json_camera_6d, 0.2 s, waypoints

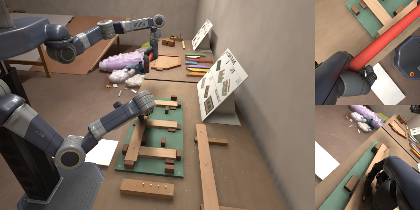R -78 72 869, -4 75 66, -6 -66 75, 0, tips 17 42 105, 20 51 109, 7 45 63, -10 43 56, -22 41 51. L -87 -260 1087, -78 54 31, -61 -77 -17, 0, tips 35 -65 102, 21 -42 64, 5 -40 64, -10 -37 60, -22 -34 57. Base. Camera 573, 3 -84 -55
{"right": {"position": [-0.078, 0.072, 0.869], "rotation": [-0.997, 0.009, -0.075, -0.063, -0.659, 0.750], "gripper": 0.000, "thumb": [0.017, 0.042, 0.105], "index": [0.020, 0.051, 0.109], "middle": [0.007, 0.045, 0.063], "ring": [-0.010, 0.043, 0.056], "little": [-0.022, 0.041, 0.051]}, "left": {"position": [-0.087, -0.260, 1.087], "rotation": [-0.145, 0.324, -0.935, -0.608, -0.775, -0.174], "gripper": 0.000, "thumb": [0.035, -0.065, 0.102], "index": [0.021, -0.042, 0.064], "middle": [0.005, -0.040, 0.064], "ring": [-0.010, -0.037, 0.060], "little": [-0.022, -0.034, 0.057]}, "base": [0.000, 0.000, 0.000]}

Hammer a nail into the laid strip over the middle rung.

{"right": {"position": [-0.077, 0.072, 0.870], "rotation": [-0.997, 0.011, -0.074, -0.063, -0.659, 0.750], "gripper": 0.000, "thumb": [0.018, 0.044, 0.104], "index": [0.020, 0.047, 0.106], "middle": [0.007, 0.045, 0.064], "ring": [-0.011, 0.043, 0.056], "little": [-0.021, 0.041, 0.051]}, "left": {"position": [-0.087, -0.260, 1.086], "rotation": [-0.145, 0.307, -0.941, -0.611, -0.775, -0.158], "gripper": 0.000, "thumb": [0.034, -0.066, 0.102], "index": [0.021, -0.043, 0.061], "middle": [0.005, -0.042, 0.062], "ring": [-0.011, -0.043, 0.052], "little": [-0.023, -0.041, 0.048]}, "base": [0.000, 0.000, 0.000]}
